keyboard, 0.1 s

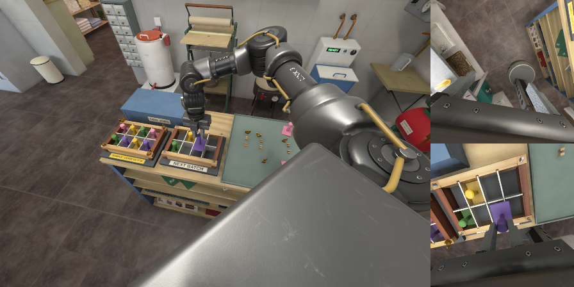R -75 569 478, 0 100 -1, 97 0 -24, 24. L -603 249 -64, 0 100 0, 81 0 59, 110. Base. Head -36 53. Camera 1609, 0 80 60, 100 0 0

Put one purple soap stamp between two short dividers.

R> a21 f9 w3 x6
